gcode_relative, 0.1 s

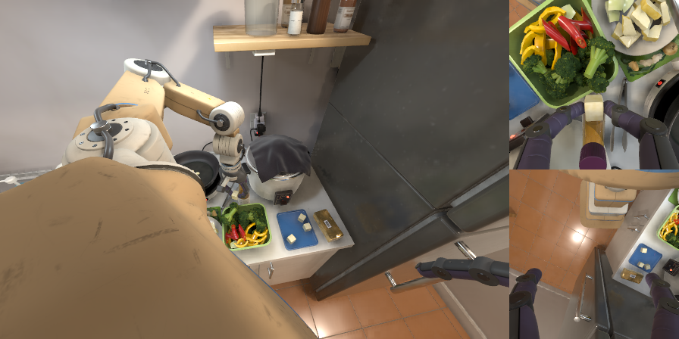R 260 -83 473, 0 0 -100, 0 100 0, 126, tips 0 -74 146, 0 74 147. L 219 412 168, 0 -1 -100, -58 81 0, 18, tips 0 18 146, 0 -17 146. Base. Head 54 47. Camera 61 68 704, 40 55 -73, 81 -58 0

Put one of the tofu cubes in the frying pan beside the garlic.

T1 G91 G1 X-0.4 Y-0.2 Z0.0
T2 G91 G1 X-9.3 Y22.3 Z-1.7 A0.0 B0.2 C-0.6 S3.2
